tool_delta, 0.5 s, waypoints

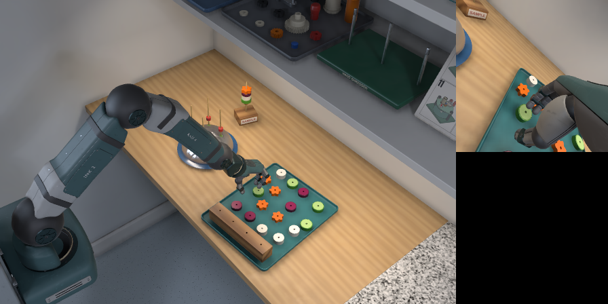R 59 1265 1151, 1 100 1, 84 -2 54, 39, tips 15 20 124, 21 74 125, 4 74 126. Camera 1316, 0 70 72, 100 1 0

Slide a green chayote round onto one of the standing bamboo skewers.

R501527521500500500501t500500500i499501500m500500500
